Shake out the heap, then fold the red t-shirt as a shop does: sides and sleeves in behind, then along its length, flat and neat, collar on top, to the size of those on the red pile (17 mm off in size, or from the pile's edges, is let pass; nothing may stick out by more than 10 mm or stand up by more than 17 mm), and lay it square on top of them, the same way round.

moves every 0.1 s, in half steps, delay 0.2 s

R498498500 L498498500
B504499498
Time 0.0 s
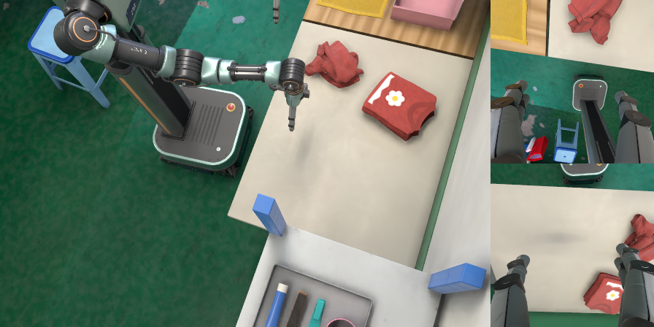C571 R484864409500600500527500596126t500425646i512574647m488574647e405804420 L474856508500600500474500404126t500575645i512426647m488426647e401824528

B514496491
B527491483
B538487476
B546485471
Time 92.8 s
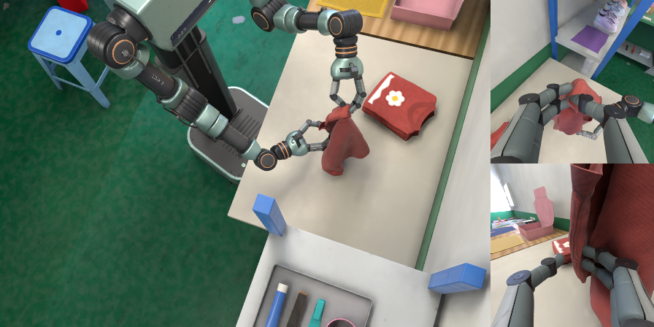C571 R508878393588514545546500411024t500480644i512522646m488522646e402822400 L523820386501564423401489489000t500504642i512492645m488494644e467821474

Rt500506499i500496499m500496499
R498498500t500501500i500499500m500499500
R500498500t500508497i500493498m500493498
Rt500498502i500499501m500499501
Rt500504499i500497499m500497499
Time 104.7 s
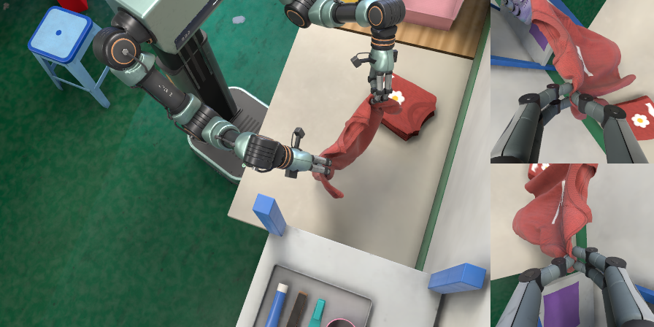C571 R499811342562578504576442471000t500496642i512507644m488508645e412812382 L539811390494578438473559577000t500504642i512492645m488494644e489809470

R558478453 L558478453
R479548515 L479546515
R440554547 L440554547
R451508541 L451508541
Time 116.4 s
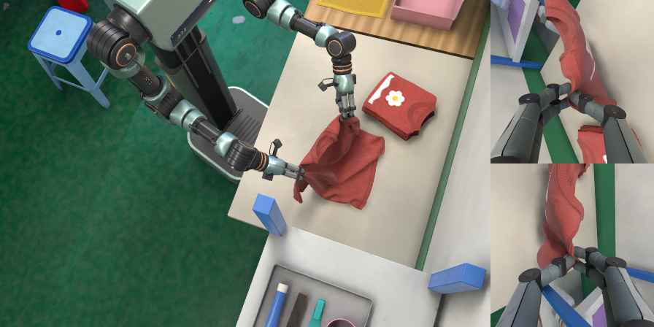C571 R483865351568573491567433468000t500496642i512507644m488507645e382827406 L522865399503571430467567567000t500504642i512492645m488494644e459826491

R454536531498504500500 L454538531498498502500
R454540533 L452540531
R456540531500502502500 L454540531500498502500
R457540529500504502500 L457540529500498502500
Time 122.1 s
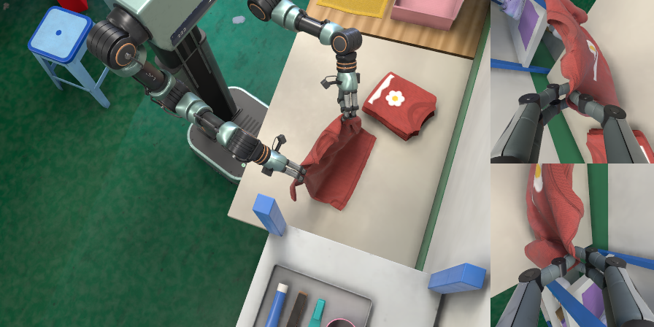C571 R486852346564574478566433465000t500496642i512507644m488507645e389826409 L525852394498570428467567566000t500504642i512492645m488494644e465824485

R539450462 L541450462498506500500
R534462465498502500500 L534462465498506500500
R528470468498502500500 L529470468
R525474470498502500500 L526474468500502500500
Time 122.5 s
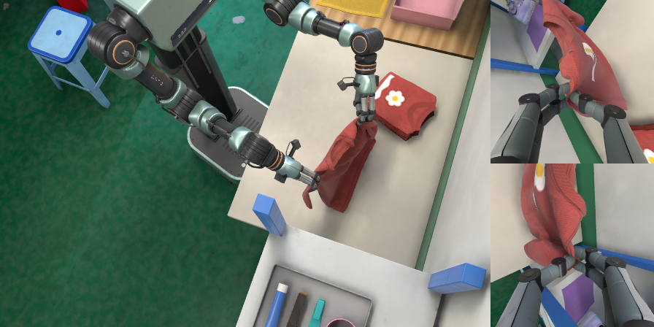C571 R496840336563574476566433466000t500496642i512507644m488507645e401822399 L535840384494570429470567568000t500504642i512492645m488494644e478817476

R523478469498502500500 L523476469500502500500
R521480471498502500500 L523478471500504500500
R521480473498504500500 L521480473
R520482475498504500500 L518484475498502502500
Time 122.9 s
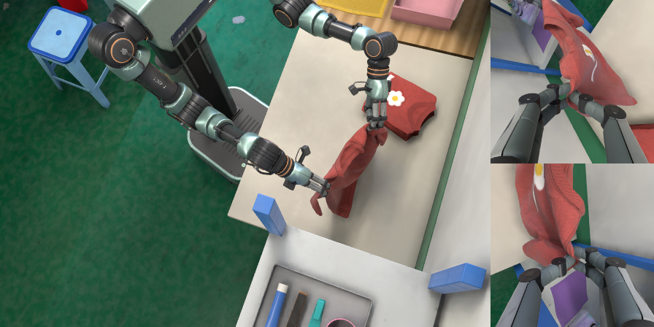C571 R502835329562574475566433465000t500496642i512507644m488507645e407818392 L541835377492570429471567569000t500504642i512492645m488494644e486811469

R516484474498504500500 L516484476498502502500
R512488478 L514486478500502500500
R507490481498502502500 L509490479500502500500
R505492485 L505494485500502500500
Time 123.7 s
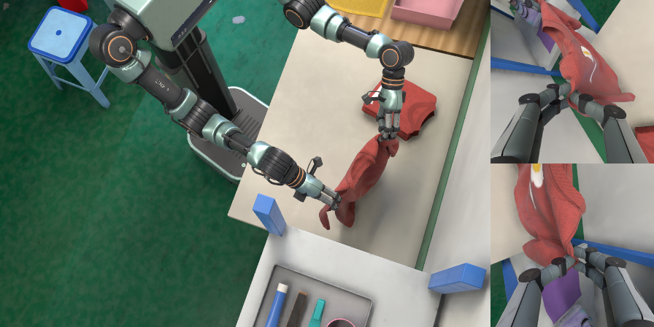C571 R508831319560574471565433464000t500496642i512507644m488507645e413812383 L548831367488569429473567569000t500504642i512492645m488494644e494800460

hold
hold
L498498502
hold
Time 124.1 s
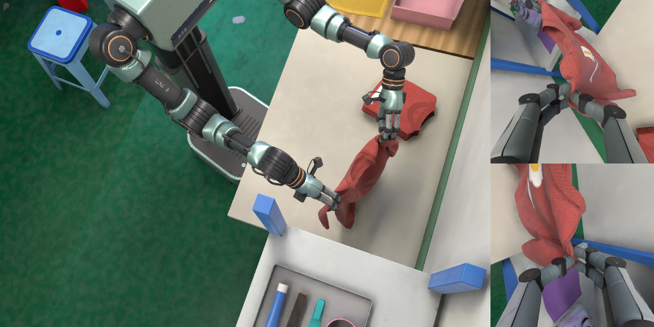C571 R508830319560574470565433464000t500496642i512507644m488507645e413812383 L548830367488569428473567569000t500504642i512492645m488494644e494799460

hold
R495498503
hold
hold
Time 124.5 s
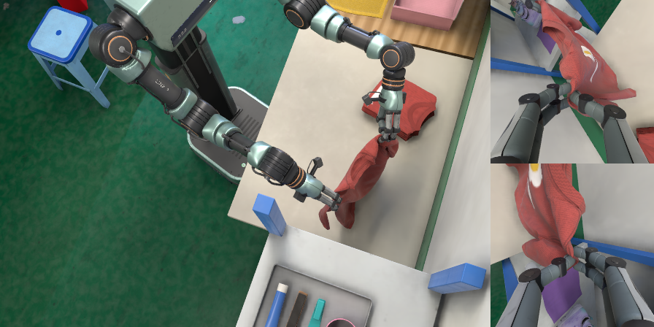C571 R508830319560574470565433464000t500496642i512507644m488507645e413812383 L548831367487569429473567569000t500504642i512492645m488494644e494799460

hold
hold
hold
hold
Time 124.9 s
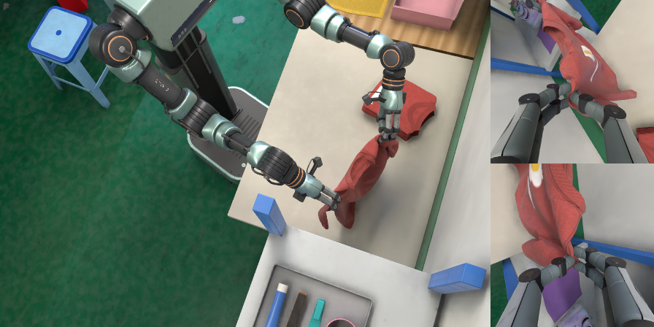C571 R508830319560574470565433464000t500496642i512507644m488507645e413812384 L548831367488569429473567569000t500504642i512492645m488494644e494799460

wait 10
R496500501 L495500503
R493504503 L491502505
R487508506 L485508508
R482514511 L478514511
R475520514 L473520514
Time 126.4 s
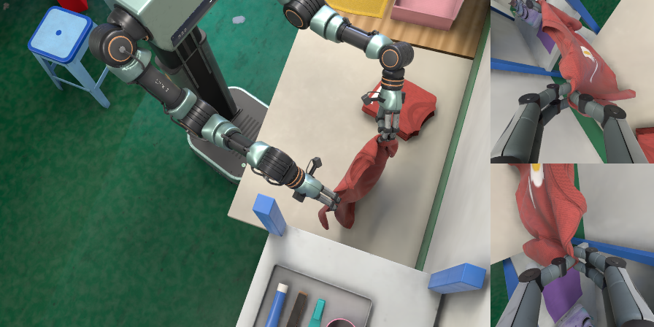C571 R507831319560574470565433464000t500496642i512507644m488507645e413812384 L547831367488569428473567569000t500504642i512492645m488494644e494800460

R473524516 L471526518
R471528518 L469528519
R469530519 L469528519
R466532521 L466532521
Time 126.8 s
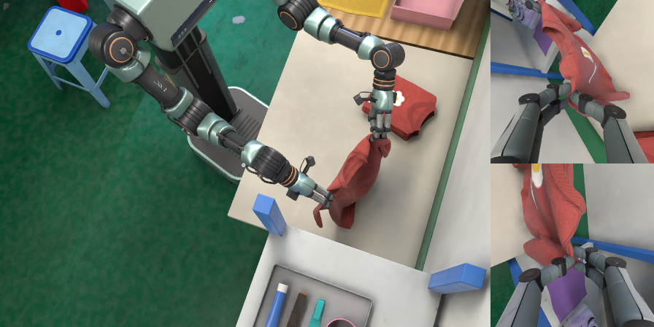C571 R502836322560574470565433464000t500496642i512507644m488507645e408816387 L542837370488569429473567569000t500504642i512492645m488494644e489805463

R466534521 L464534522
R466536525 L463536526
R461540528 L461538528
R460542532 L460542532500498502500
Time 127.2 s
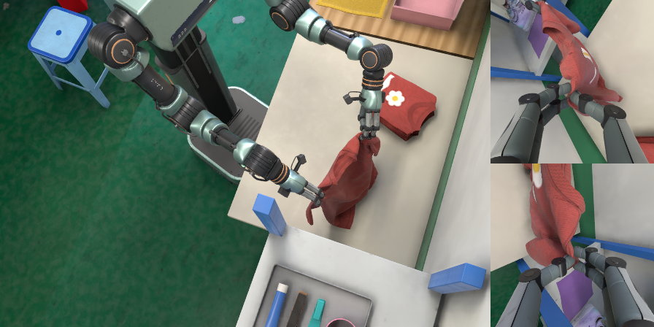C571 R496844326560574470565433464000t500496642i512507644m488507645e402820391 L535844374488569428473567569000t500504642i512492645m488494644e482812467

R460544534 L458544534
R458546536 L458546536500498500500
R457548538 L455546537
R457546538 L457546538500498500500
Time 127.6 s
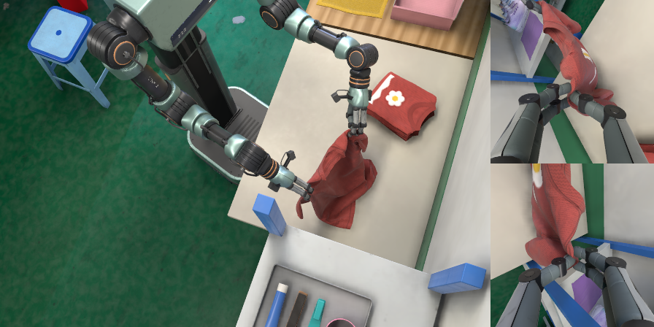C571 R488853333560574470565433464000t500496642i512507644m488507645e393824399 L527853381488569428472567569000t500504642i512492645m488494644e474818474

R457546538 L457548538500498500500
R457548538 L457548538500496500500
R455550537 L455548537500496500500
R455550537 L455550537500496500500
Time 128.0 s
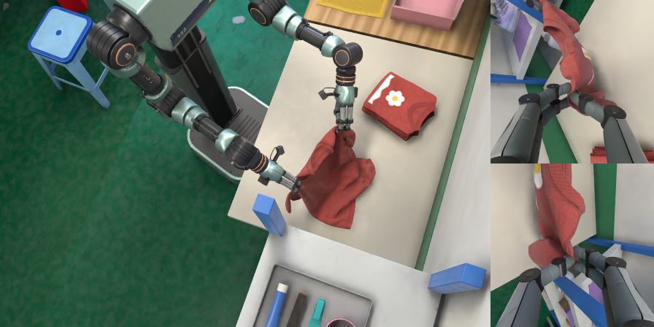C571 R479864341560574470565433464000t500496642i512507644m488507645e384827408 L518864389489569428471567568000t500504642i512492645m488494644e464823481

R455550537 L455552539500496500500
R455552539502502498500 L455552541500496500500
R455552541 L455552541500496500500
R455552539500502500500 L455550539500496500500
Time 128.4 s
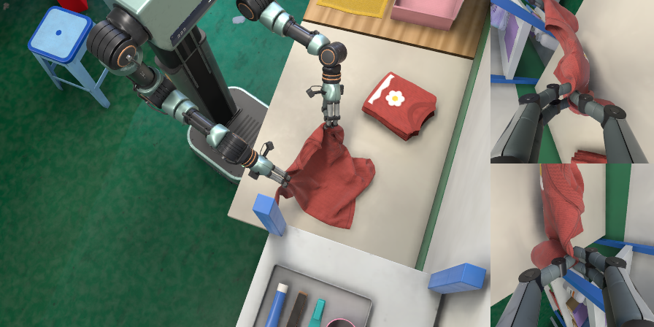C571 R470875349560574470565433464000t500496642i512507644m488507645e374827416 L509875397492569428469567568000t500504642i512492645m488494644e454826489

R457550538 L457548538500496500500
R457548538500502500500 L457546538500496500500
R460544536 L458544536500496500500
R462540534 L460540534500496500500
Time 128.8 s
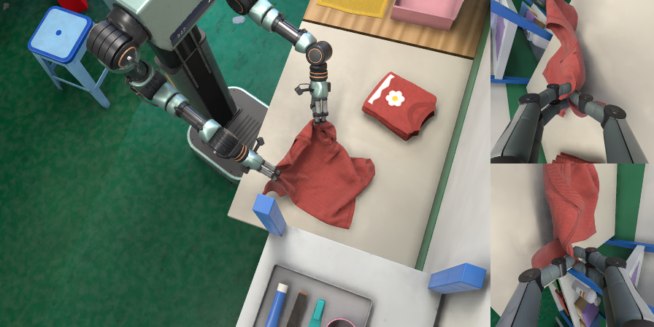C571 R461886357560574470564433462000t500496642i512507644m488507645e367826423 L500886405494569428467567566000t500504642i512492645m488494644e445827496

R462538532502502498500 L460538532500496500500
R460538532 L460538532500494500500
R463536530 L462536532500494500500
R465534529500502500500 L465534529500494500500
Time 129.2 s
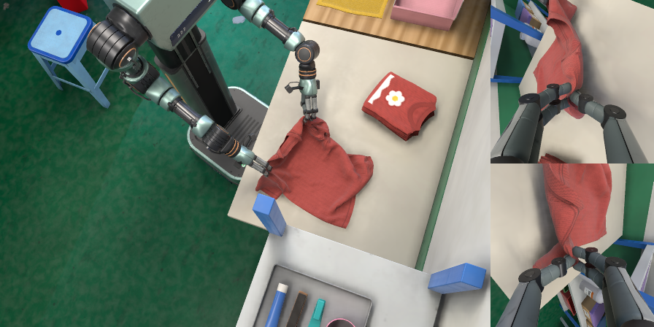C571 R453895364560574470563433461000t500496642i512507644m488507645e361824429 L491895412496569427464567565000t500504642i512492645m488494644e437827502

R465532529 L467532527
R471530526 L470530523500496498500
R474530522 L472530522
R477528518 L474528520500496500500
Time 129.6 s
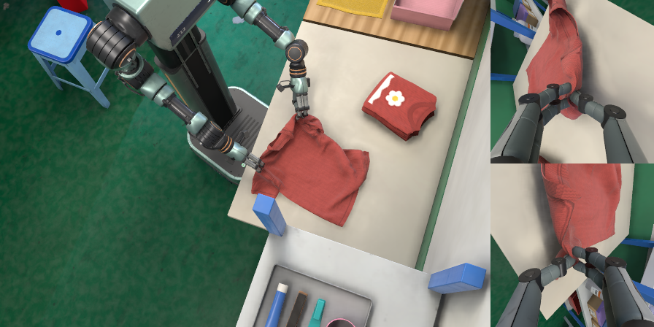C571 R445903370560574469563433460000t500496642i512507644m488507645e356822432 L484903419499569427462567564000t500504642i512492645m488494644e432826506

R477528517 L479526519
R479526517 L479524517500498500500
R481522515 L481524515500498500500
R484520512 L484520512500498500500
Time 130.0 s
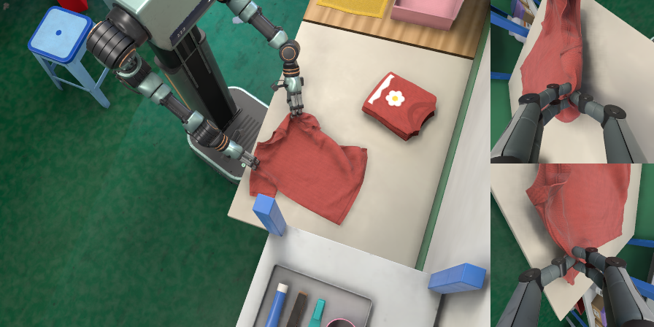C571 R441909374560574469562433460000t500496642i512507644m488507645e354821433 L479909423501569427461567563000t500504642i512492645m488494644e429825508

R489516508 L488516510500498500500
R493510505 L493510505
R495506503 L495506503
hold
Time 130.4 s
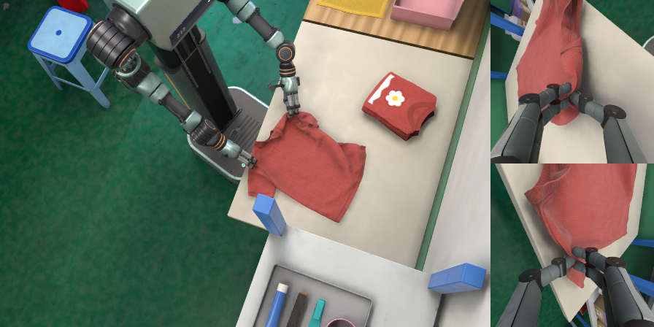C571 R438913377560574469562433460000t500496642i512507644m488507645e353821433 L476913425502569427460567562000t500504642i512492645m488494644e428824509

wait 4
R500500500
R502500500
hold
R500498500
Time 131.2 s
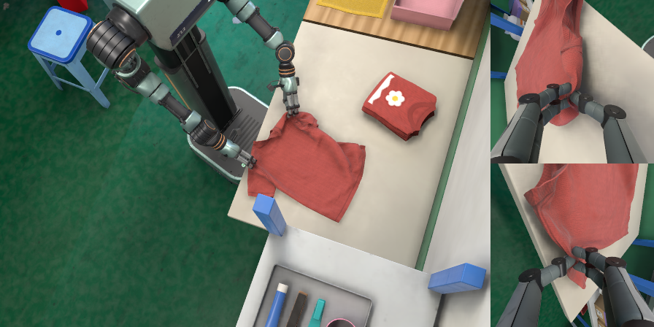C571 R437914377560574469563433460000t500496642i512507644m488507645e354821433 L476914425502569427460567562000t500504642i512492645m488494644e428824509

hold
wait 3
L499502504t500484491i500515493m500513494
L499504506t500493496i500508496m500506497
L499502506t500505502i500498500m500496501
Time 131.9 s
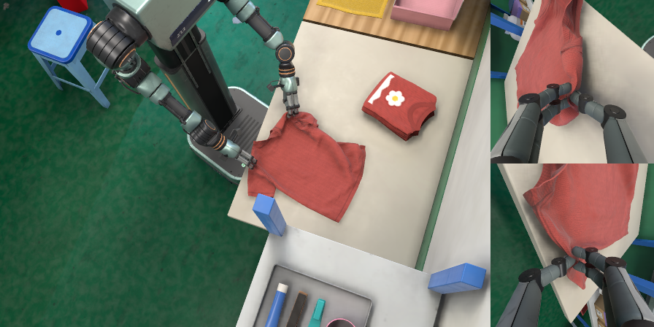C571 R438914377560574469563433460000t500496642i512507644m488507645e354821433 L476914425502569427460567562000t500504642i512492645m488494644e428824509

L499500506t500511503i500493501m500491502
Lt500516504i500489502m500487502
L499496504t500510502i500493501m500492501
L497496504t500509501i500492501m500491501
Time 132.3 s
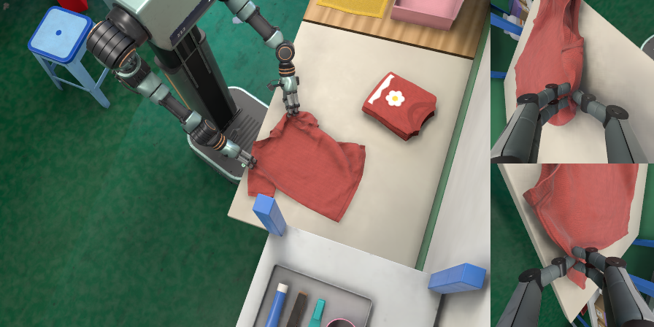C571 R438914377560574469563433460000t500496642i512507644m488507645e354821433 L476914426502569427460567562005t500511644i512489646m488489646e428824509

L497496506t500503500i500496500m500496500
L495496507t500505500i500494500m500495500
L494498509
L494498509m500497500
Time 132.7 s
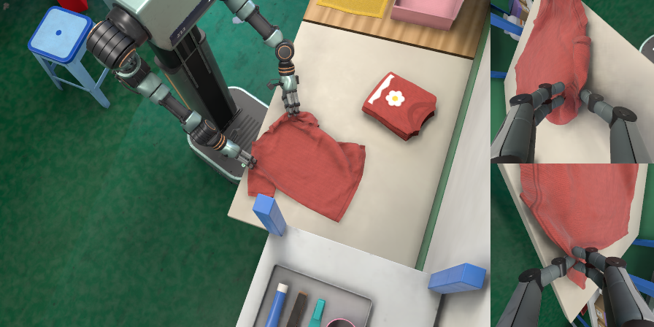C571 R438914377560574469563433460000t500496642i512507644m488507645e354821433 L476914427502569427460567562024t500521646i512480647m488480647e427824510

L495498507t500502500i500498500m500498500
L492498511
L490498515i500499500m500498500
L489498518t500501500i500499500m500499500
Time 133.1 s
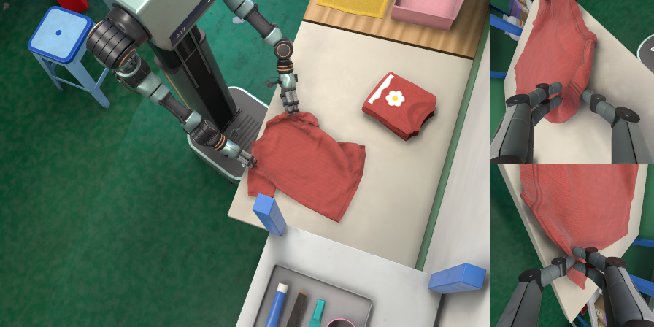C571 R438914377560574469563433460000t500496642i512507644m488507645e354821433 L474913429502569427460567562031t500525646i512477647m488477647e426824512

L489496518t500501500i500499500m500499500
L491494519i500499500m500499500
L495494517t500501500i500499500
L499492518502504500500i500499500m500499500
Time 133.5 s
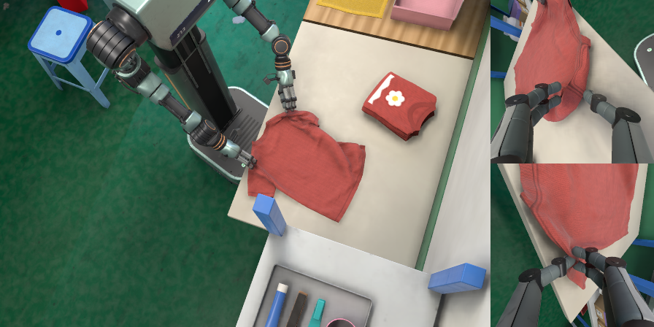C571 R438914377560574469563433460000t500496642i512507644m488507645e354821433 L472913433502569427460567562033t500526646i512476647m488476647e425823514

L503490519506508501500t500501500i500498500m500499500
L509482518510514502500t500501500i500499500m500499500
L512472516512518502500t500502500i500499500m500498500
L517464517512520502500i500499500
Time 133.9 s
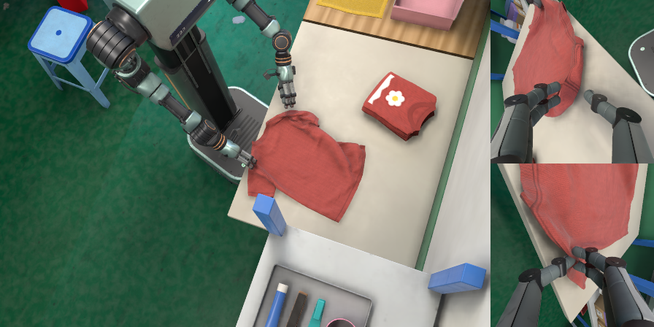C571 R437914377560574469562433460000t500496642i512507644m488507645e354821433 L472911437499571429462565566035t500527646i512474647m488475647e424822518

L518460515514520502500
L520456513514520502500i500499500
L520456511512522502500t500501500i500498500m500499500
L521460507512522500500i500499500
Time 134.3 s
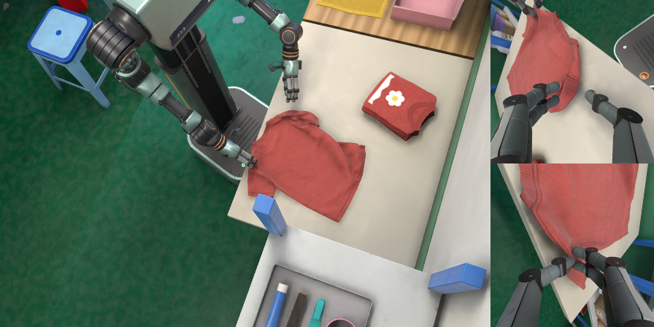C571 R438914377560574469563433460000t500496642i512507644m488507645e354821433 L476904440488577438472558577038t500528646i512473647m488473647e428822521

L520466501512520498500i500499500
L517472497511522494500
L515476494506522487500t500501500i500499500m500499500
L515478494505522483500
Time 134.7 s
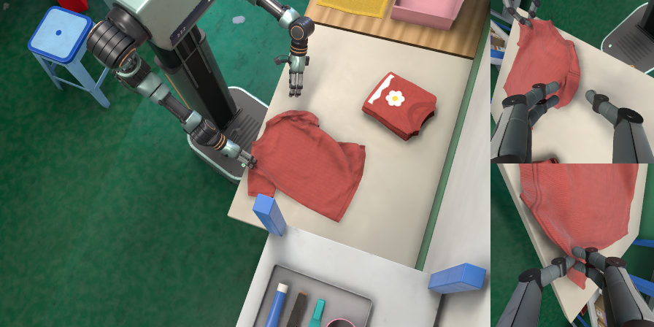C571 R438914377560574469563433460000t500496642i512507644m488507645e354821433 L480896442480583447485550585040t500529646i512472647m488472647e433823521

L517478493505524483500
L517478493505524483500
L520480491503522482500
L522482491503522482500
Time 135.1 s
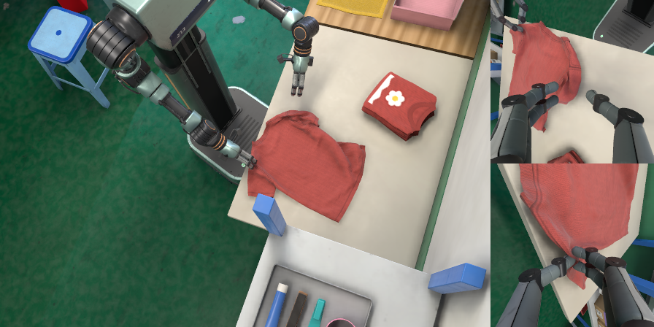C571 R438914377560574469563433460000t500496642i512507644m488507645e354821433 L484891440481587454506548588041t500530646i512472647m488472647e435825517

L522482489505524483500
L522482489505524483500
L522484487505522483500t500501500i500499500m500499500
L522488487505522483500
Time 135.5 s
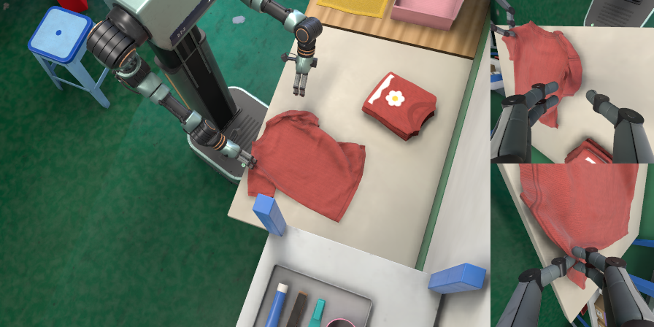C571 R438914377560574469563433460000t500496642i512507644m488507645e354821433 L489888438486590459527543586041t500530646i512472647m488472647e436826513

L523488485505522483500
L521492485505520485500
L521492485502518486500i500499500m500499500
L514496490502512490500
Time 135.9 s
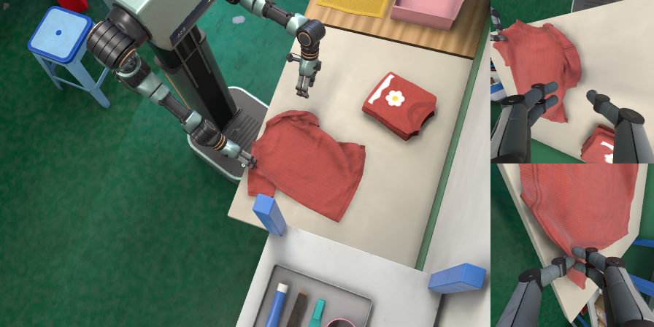C571 R438914377560574469563433460000t500496642i512507644m488507645e354821433 L494885435491593464546536581043t500531646i512471647m488471647e437826507

L507498495501508492500
L502498498
hold
hold
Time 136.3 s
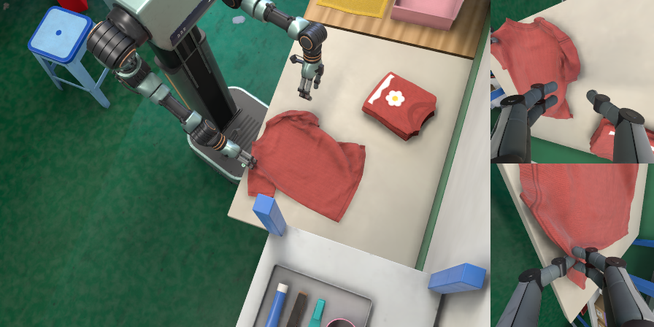C571 R438914377560574469563433460000t500496642i512507644m488507645e354821433 L497885433495594466555531577043t500531646i512470647m488470647e438827503

hold
L500506498500500502500t500499500i500502500m500501500
L503516496499502504500t500497500i500503500m500503500
L508528491497504508500t500495499i500504499m500504499
L512540488496506512500t500497500i500503500m500504500
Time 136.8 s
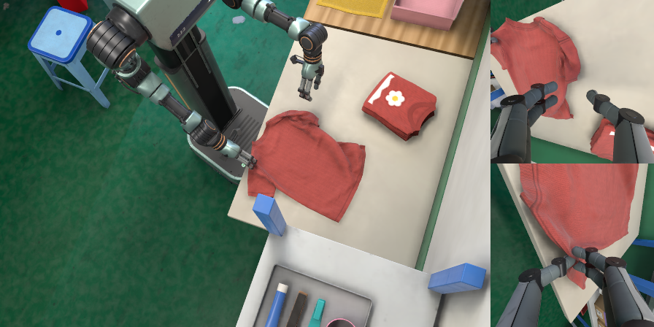C571 R438914377560574469563433460000t500496642i512507644m488507645e354821433 L497886433494594466555532577043t500530646i512471647m488470647e438827503

L512550486496506513500t500495499i500504499m500503499
L513554484493508515500t500491498i500507499m500507499
L510552485493508515500t500498500i500501500m500502500
L510546487495508515500t500494498i500505499m500506499
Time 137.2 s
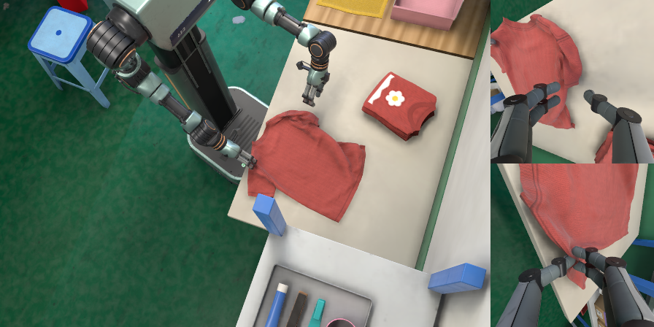C571 R438914377560574469563433460000t500496642i512507644m488507645e354821433 L499895430484592464555539574033t500525645i512475646m488475646e446827501

L506544489495508515500t500500501i500500501m500500501
L504538488494508513500t500495499i500504499m500504499
L498532489497504508500t500503502i500499501m500499501
L495530491t500503501
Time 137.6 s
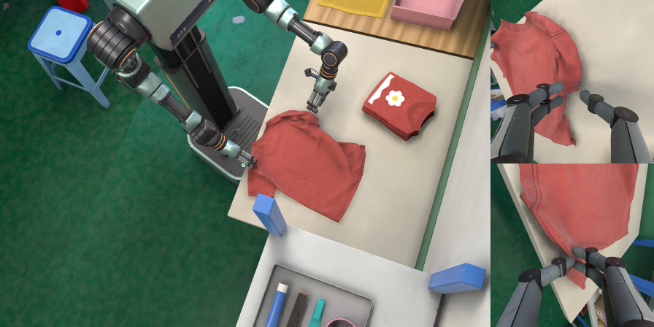C571 R438914377560574469563433460000t500496642i512507644m488507645e354821433 L501906427471588462554548569024t500520644i512478646m488479646e458827496

L493528493500500500500t500504501
L495526493
L495522493
L493520495
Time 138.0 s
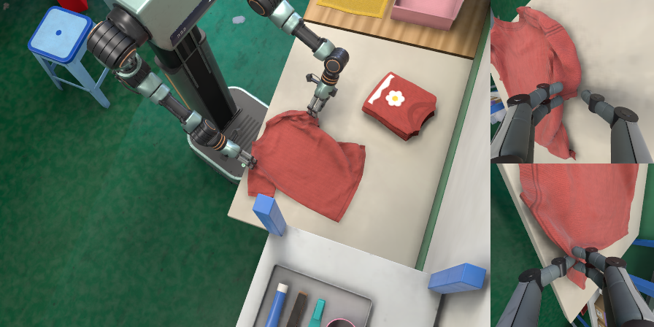C571 R438914377560574469563433460000t500496642i512507644m488507645e354821433 L500912425468587461554550568027t500522645i512478647m488478647e463826492

L492516497
L492510497
L494506499
L494504501t500497500i500503500m500503500
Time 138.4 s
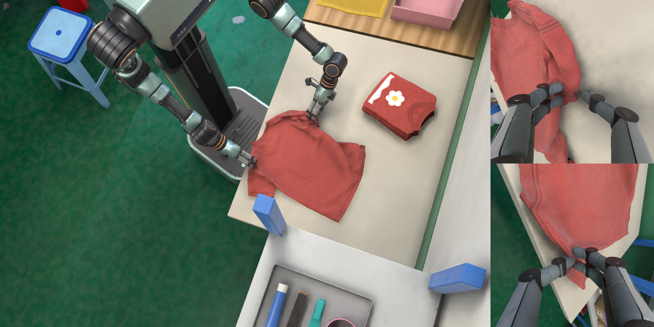C571 R438914377560574469563433460000t500496642i512507644m488507645e354821433 L499917423468587461554550568028t500523645i512478647m488478647e464825489

Lt500495499i500504499m500504499
L494502499t500490497i500509498m500509498
L496502497t500483493i500514495m500514495
Lt500482493i500514495m500515495
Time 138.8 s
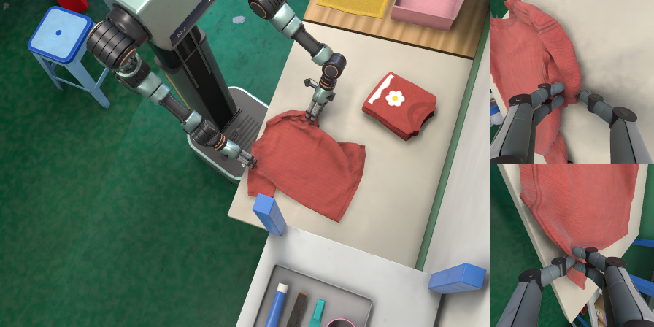C571 R438914377560574469563433460000t500496642i512507644m488507645e354821433 L498918423468587461554550568021t500519645i512481646m488481646e464825488

L498500500t500482492i500515494m500515494
L496502499i500511496m500511496
Lt500489495i500511496m500511496
L498500500t500489495i500511496m500511496
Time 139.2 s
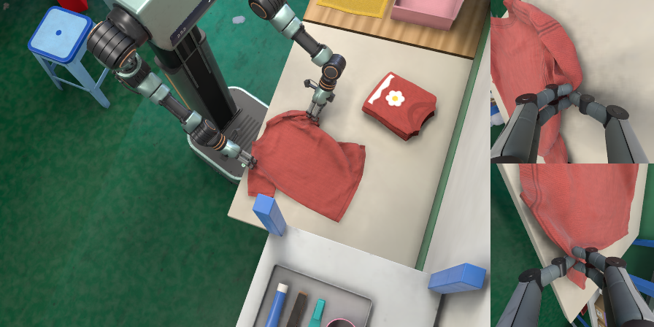C571 R438914377560574469563433460000t500496642i512507644m488507645e354821433 L498918423468587461554550568000t500504639i512492642m488493643e464825488

Lt500488494i500511496m500512495
Li500512495
L500500502t500487493m500513495
Li500512495
Lt500486493
Li500513495m500513494
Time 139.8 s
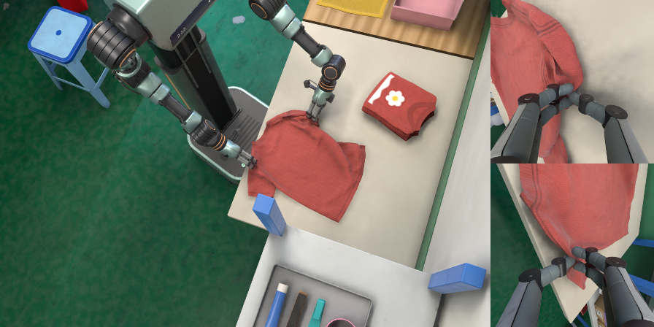C571 R438914377560574469563433460000t500496642i512507644m488507645e354821433 L498919423468587461554550568000t500504641i512494643m488494644e465825487

Lt500485492i500513494
Li500514494
Lm500514493
hold
L498496502500496500500
L499492506500492500500t500485491
L500488512500484500500
L501486516500474500500
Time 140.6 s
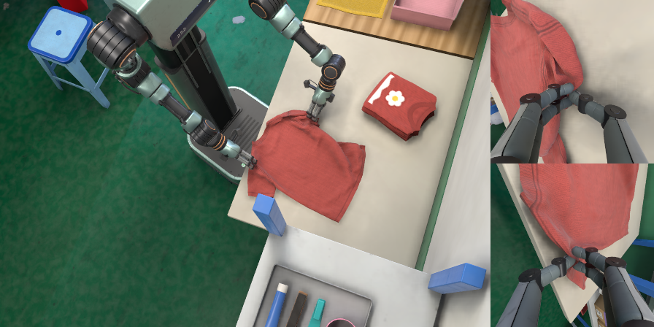C571 R438914377560574469563433460000t500496642i512507644m488507645e354821433 L498919423469587461553550569000t500504641i512494644m488494644e464825488

L503486519500468500500
L503486521500464500500
L503488521498462500500i500514493
L501492520498464500500
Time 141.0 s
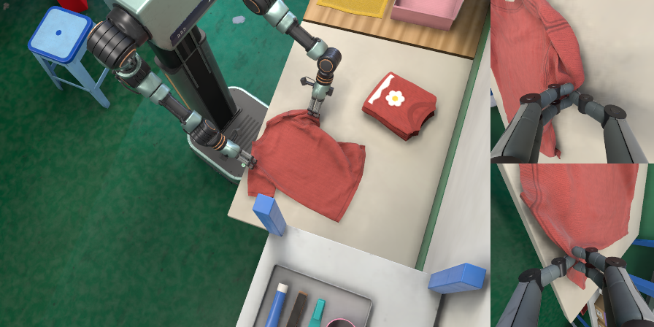C571 R438914377560574469563433460000t500496642i512507644m488507645e354821433 L499916426477587456538550578000t500504641i512494644m488494644e459827494

L501496518500466500500
L499498516500468500500
L499500516500468500500
L499504518500468498500
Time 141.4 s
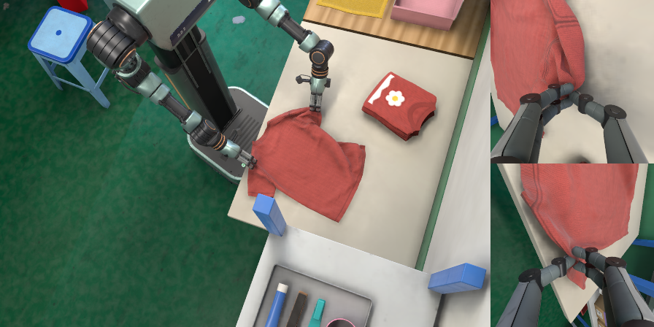C571 R438914377560574469563433460000t500496642i512507644m488507645e354821433 L500915430490587451517550585000t500504641i512494644m488495644e451827502

L499504516500470498500
L496506513500472500500
L496508513500474500500
L498508512500476500500
